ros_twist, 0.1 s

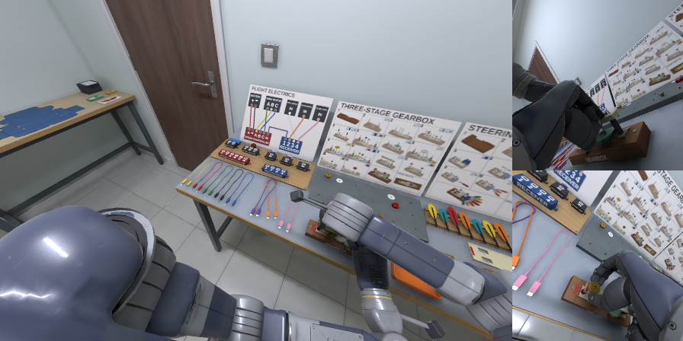R 441 -40 82, 0 0 -100, 100 -8 0, 18, tips 13 30 125, 23 62 125, 7 63 125, -10 43 56, -22 42 51. L 432 -150 71, 80 27 -54, -50 -18 -84, 0, tips 21 -44 80, 17 -48 124, 6 -43 74, -10 -40 66, -22 -38 60. Base. Camera 105 34 573, 64 31 -70, 43 -90 0

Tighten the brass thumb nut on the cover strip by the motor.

right_twist: {linear: {x: 0.002, y: -0.003, z: 0.000}, angular: {x: 0.00, y: 0.00, z: 0.00}}
right_gripper: {position: 0.003}
right_thumb: {thumb_x: 0.000, thumb_y: 0.000, thumb_z: 0.000}
right_index: {index_x: 0.000, index_y: 0.000, index_z: 0.000}
right_middle: {middle_x: 0.000, middle_y: 0.000, middle_z: 0.000}
right_ring: {ring_x: 0.000, ring_y: 0.000, ring_z: 0.000}
right_little: {little_x: 0.000, little_y: 0.000, little_z: 0.000}
left_twist: {linear: {x: 0.000, y: 0.000, z: 0.000}, angular: {x: 0.00, y: 0.00, z: 0.00}}
left_gripper: {position: 0.000}
left_thumb: {thumb_x: 0.000, thumb_y: 0.000, thumb_z: 0.000}
left_index: {index_x: 0.000, index_y: 0.000, index_z: 0.000}
left_middle: {middle_x: 0.000, middle_y: 0.000, middle_z: 0.000}
left_ring: {ring_x: 0.000, ring_y: 0.000, ring_z: 0.000}
left_little: {little_x: 0.000, little_y: 0.000, little_z: 0.000}
cmd_vel: {linear: {x: 0.000, y: 0.000}, angular: {z: 0.00}}
